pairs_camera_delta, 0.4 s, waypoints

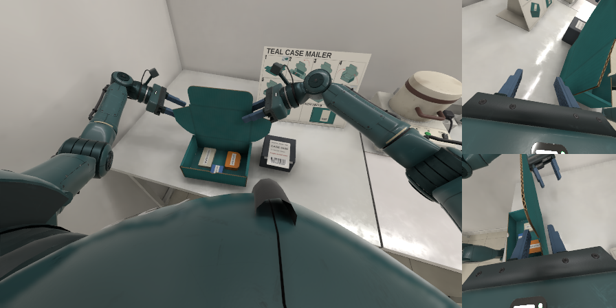R 53 -127 548, -81 23 54, 17 -78 60, 35. L -192 -174 674, 81 27 52, 11 80 -59, 65. Base. Head 11 54. Camera 1339, 0 -59 -81

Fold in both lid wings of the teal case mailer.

R: position x=-10 y=+4 z=+5 rotation rx=+0.2 ry=+0.0 rz=+0.3 grip=-35 | L: position x=+1 y=+0 z=+0 grip=-1 | base forward=+0 left=+0 turn_left=+0.0 | head pan=+0.0 tilt=-0.2
